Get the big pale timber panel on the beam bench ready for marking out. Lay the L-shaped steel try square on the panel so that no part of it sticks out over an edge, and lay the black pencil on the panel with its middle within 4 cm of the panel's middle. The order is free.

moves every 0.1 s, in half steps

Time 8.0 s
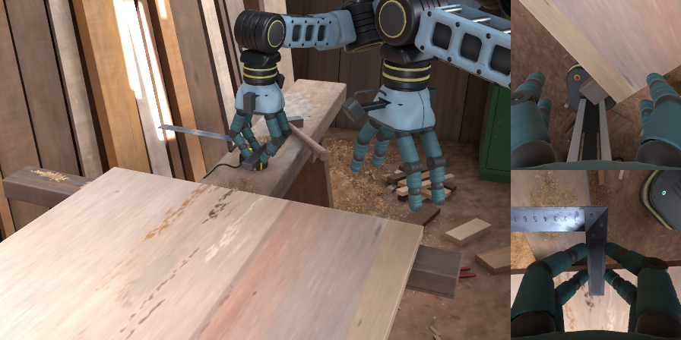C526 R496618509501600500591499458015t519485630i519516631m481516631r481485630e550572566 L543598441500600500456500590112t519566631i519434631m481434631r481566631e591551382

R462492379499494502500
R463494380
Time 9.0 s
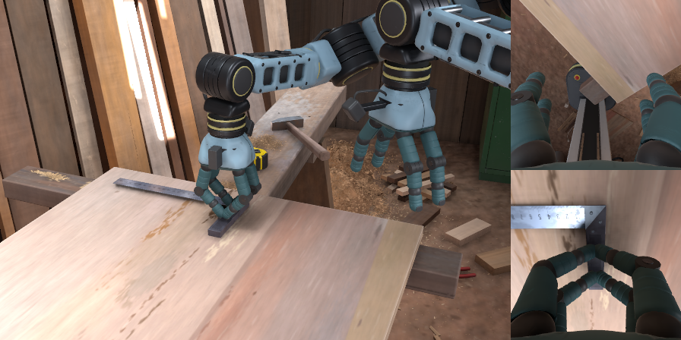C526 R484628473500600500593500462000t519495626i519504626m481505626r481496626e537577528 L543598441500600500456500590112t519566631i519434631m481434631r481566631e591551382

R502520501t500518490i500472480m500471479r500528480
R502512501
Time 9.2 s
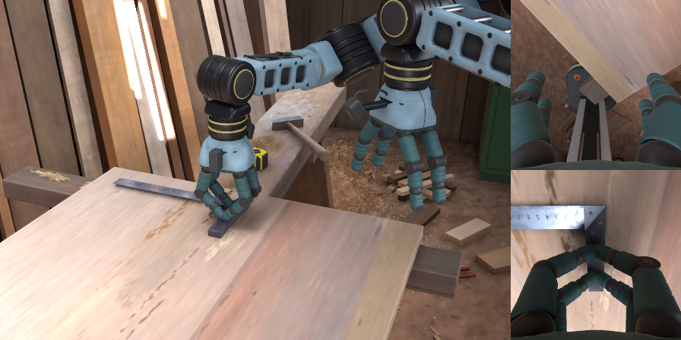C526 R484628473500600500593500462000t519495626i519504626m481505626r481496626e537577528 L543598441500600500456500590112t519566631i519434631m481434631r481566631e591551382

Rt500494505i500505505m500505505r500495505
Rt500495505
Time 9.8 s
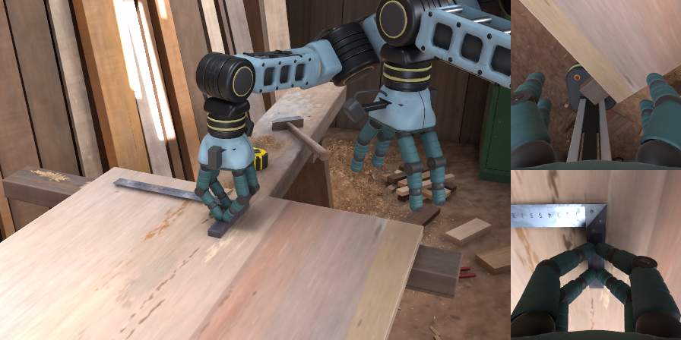C526 R484627472500600500593500462000t519492631i519507631m481508631r481493631e537577527 L543598441500600500456500590112t519566631i519434631m481434631r481566631e591551382

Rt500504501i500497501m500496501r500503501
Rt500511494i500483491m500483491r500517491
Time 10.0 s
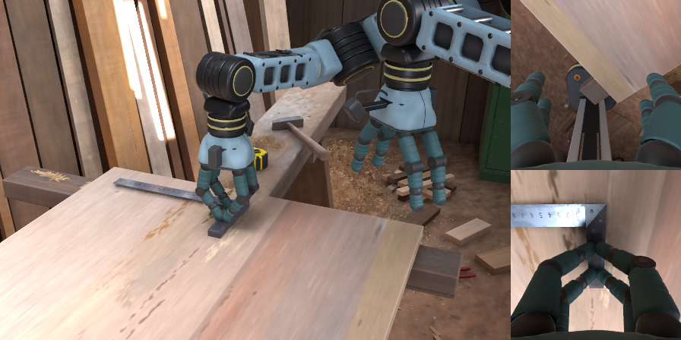C526 R484626472500600500593501462000t519493632i519507631m481507631r481493631e537577527 L543598441500600500456500590112t519566631i519434631m481434631r481566631e591551382

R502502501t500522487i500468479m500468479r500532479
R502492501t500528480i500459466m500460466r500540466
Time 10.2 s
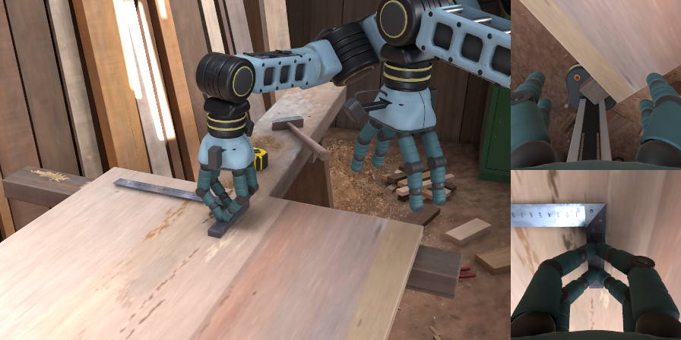C526 R483627472500600500593500462000t519495630i519505631m481505631r481495631e537577527 L543598441500600500456500590112t519566631i519434631m481434631r481566631e591551382

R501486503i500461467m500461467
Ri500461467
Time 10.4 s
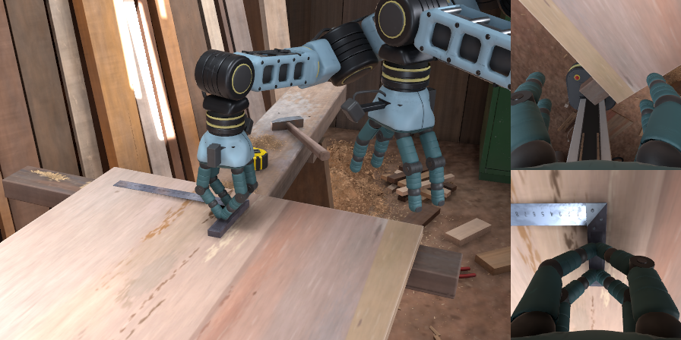C526 R483625472500600500593500462000t519496630i519505631m481505630r481496631e537577527 L543598441500600500456500590112t519566631i519434631m481434631r481566631e591551382

Rt500526482
hold
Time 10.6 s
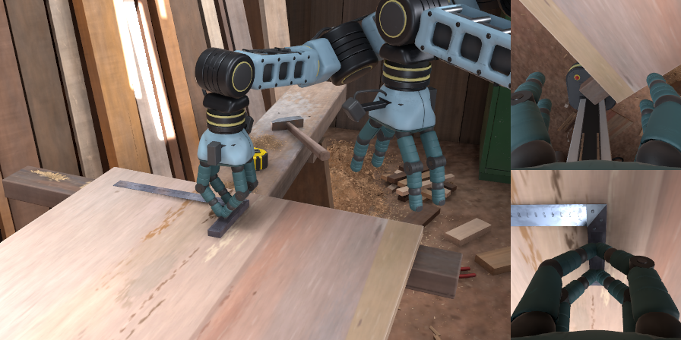C526 R483625473500600500593500462000t519496630i519505631m481505630r481496631e537576528 L543598441500600500456500590112t519566631i519434631m481434631r481566631e591551382

hold
Rt500524485i500464473m500465473r500536473
Rt500518488i500471479m500472480r500528479
Rt500496502i500491496m500492496r500508496
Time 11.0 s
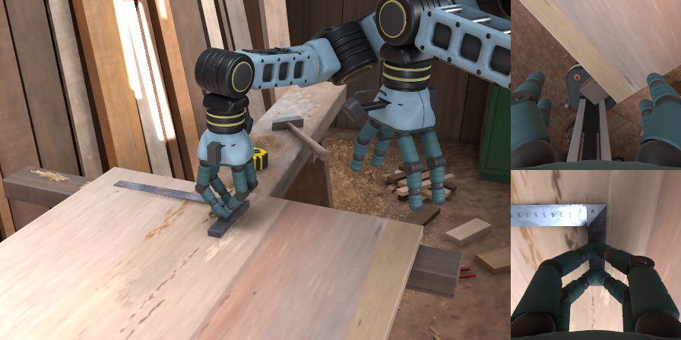C526 R483625473500600500593500462000t519495630i519505631m481505631r481495631e537576528 L543598441500600500456500590112t519566631i519434631m481434631r481566631e591551382

Rt500468507i500526506m500526506r500474506
Rt500447505i500550505m500550505r500444503
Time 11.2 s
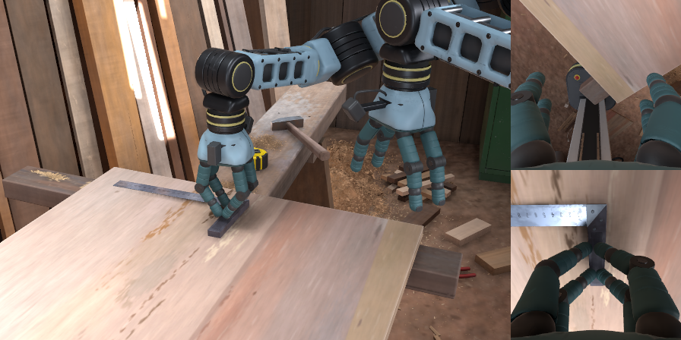C526 R483625473500600500593500462016t519480635i519512633m481513633r481487633e537576528 L543598441500600500456500590112t519566631i519434631m481434631r481566631e591551382

Rt500451501i500560502m500559501r500441501
Rt500469496i500544496m500543496
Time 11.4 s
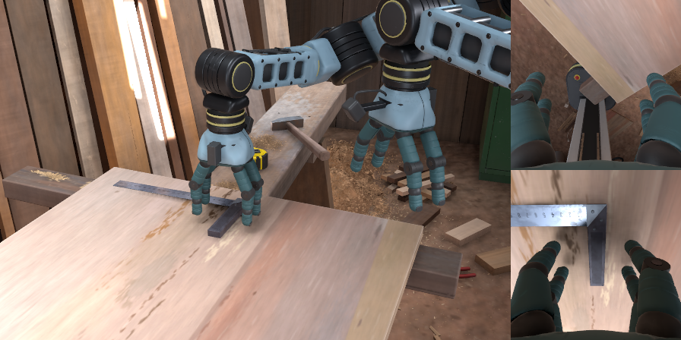C526 R483625473500600500593500462089t519445636i519551637m481551637r481447636e537576528 L543598441500600500456500590112t519566631i519434631m481434631r481566631e591551382

Rt500482494i500526493m500525493r500477494
Ri500511495m500511496
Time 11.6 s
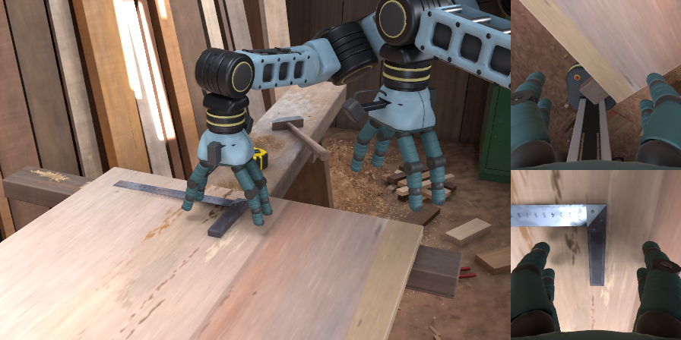C526 R483625473500600500593500462112t519436632i519564633m481564632r481435633e537576528 L543598441500600500456500590112t519566631i519434631m481434631r481566631e591551382

Rt500494498m500505498r500496498
R503484499i500501499r500499499
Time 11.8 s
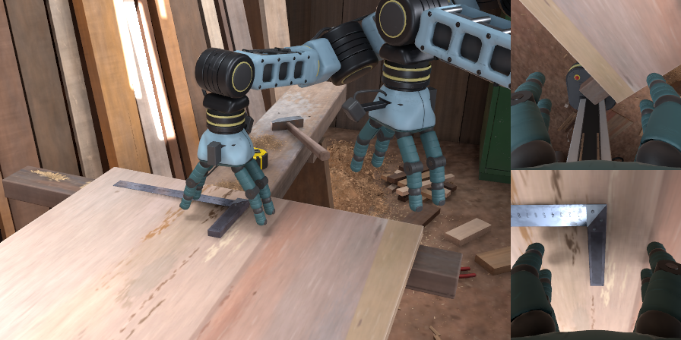C526 R483625473500600500593500462112t519433631i519567631m481567631r481433632e537576528 L543598441500600500456500590112t519566631i519434631m481434631r481566631e591551382

R504464502
R503446520t500501500
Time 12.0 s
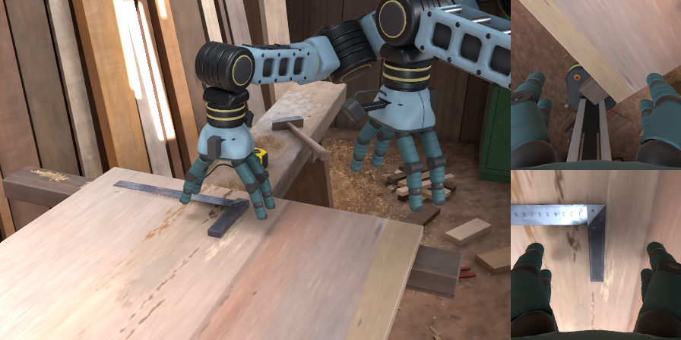C526 R483621473500600500593500462112t519432631i519567631m481567631r481433631e536576528 L543598441500600500456500590112t519566631i519434631m481434631r481566631e591551382

R505442547501500503500t500503500i500497500m500497500r500503500
R506458580t500513500i500487500m500487500r500513500
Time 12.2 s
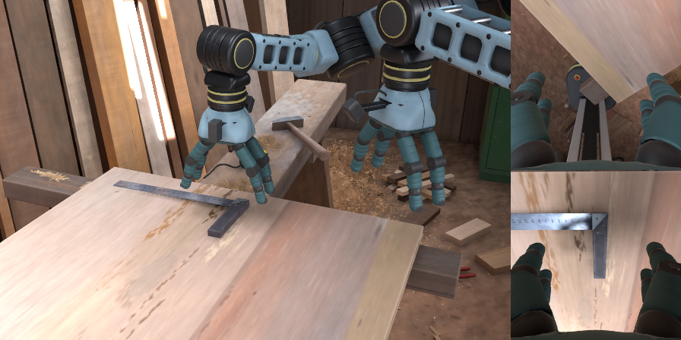C526 R484616478499600500593501462112t519435631i519565631m481566632r481434632e536575531 L543598441500600500456500590112t519566631i519434631m481434631r481566631e591551382

R506482605501498503500i500488500
R508500619t500511499i500489499m500490499r500510499
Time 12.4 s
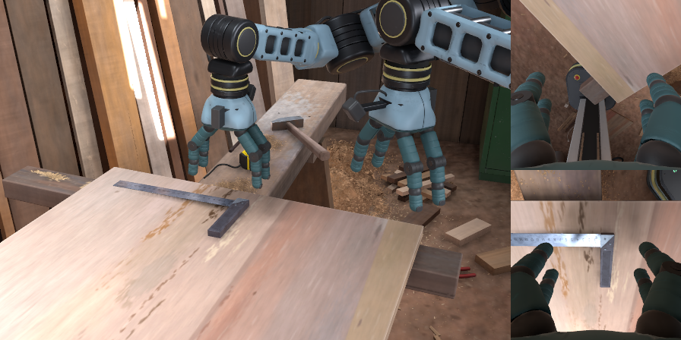C526 R484615488498600500593502463095t519445632i519556632m481556632r481444632e537575539 L543598441500600500456500590112t519566631i519434631m481434631r481566631e591551382

R508506624501498503500t500510499i500490499m500490499r500510499
R508508624503498504500t500511498i500489499m500490499r500510499
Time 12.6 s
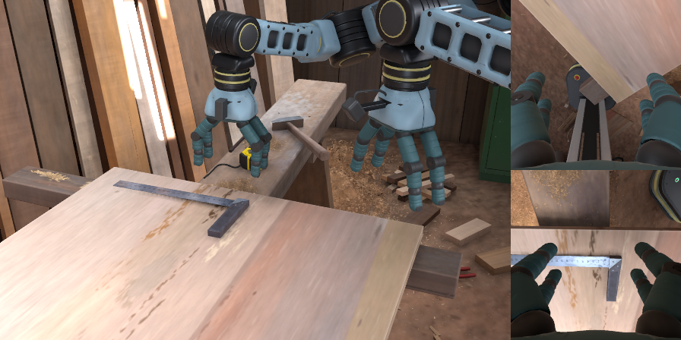C526 R484616499497600500593503463085t519450631i519551631m481552631r481449631e540574549 L543598441500600500456500590112t519566631i519434631m481434631r481566631e591551382

R508506624t500512492i500488493m500488496r500511496
R508506624504498502500t500515486i500486487m500488489r500512489
